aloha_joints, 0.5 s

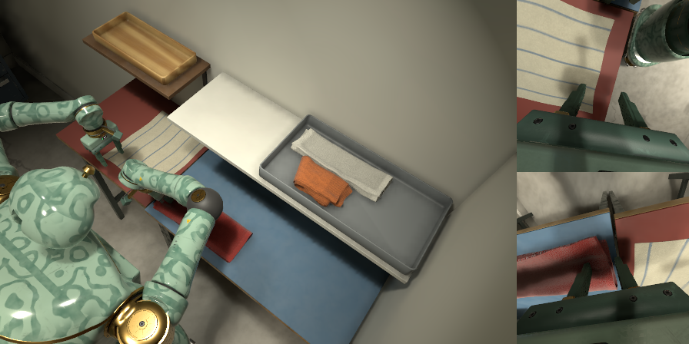R joints 102 -14 -111 85 -133 93 -104, 439 113 798, 29 -9 -95, 2 100 -9, 42. L joints 83 76 -74 123 -120 102 -77, 414 318 881, -2 -15 -99, -100 2 1, 60. Torso joints 235. Base. Camera 96 -479 1960, 45 29 -84, 60 -80 5
[1.456, 1.328, -1.286, 2.148, -2.095, 1.783, -1.337, 0.55, 1.778, -0.248, -1.935, 1.488, -2.319, 1.630, -1.811, 0.38, 0.235, 0.000, 0.000, 0.000]

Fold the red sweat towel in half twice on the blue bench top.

[1.456, 1.327, -1.286, 2.146, -2.095, 1.783, -1.338, 0.55, 1.780, -0.222, -1.942, 1.521, -2.325, 1.624, -1.800, 0.00, 0.235, 0.000, 0.000, 0.000]
